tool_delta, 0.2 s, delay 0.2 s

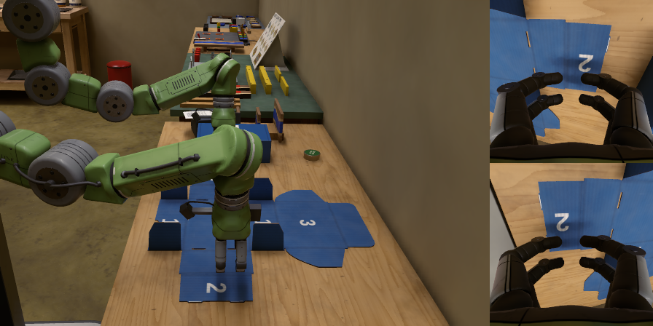R -10 528 705, -1 98 21, -7 -21 97, 24, tips 18 -20 131, 18 20 130, -18 20 131, -18 -19 130. L -42 529 1171, 2 98 -22, -7 22 97, 24, tips 18 20 131, 18 -20 131, -18 -20 130, -18 20 131. Base. Camera 603, 2 42 91, 100 -4 0

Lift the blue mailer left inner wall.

R515458529501501500501t500500500i500501500m500501500r500499500 L514542528499501500501t500500500i500500500m500500500r500500500 B500500500
